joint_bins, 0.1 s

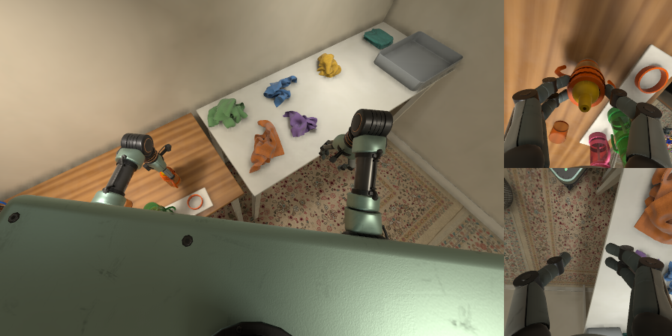R joints 9 3 106 4 -111 -49, 466 -247 247, 7 2 -100, 64 77 6, 51, tips 0 -35 145, 12 34 146, -12 34 146. L joints -3 28 87 28 -83 57, 398 412 109, 1 1 -100, -52 -85 -1, 46, tips 0 30 144, 12 -33 146, -12 -32 146. Torso joints 931. Base. Camera 109 5 875, 42 5 -91, 12 -99 0

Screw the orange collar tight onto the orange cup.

128 128 128 128 128 128 104 128 128 128 128 128 128 128 128 128 128 127 127 126 129 87 63 128 128 128 128 128 128 128 128 128 128 128 128 128
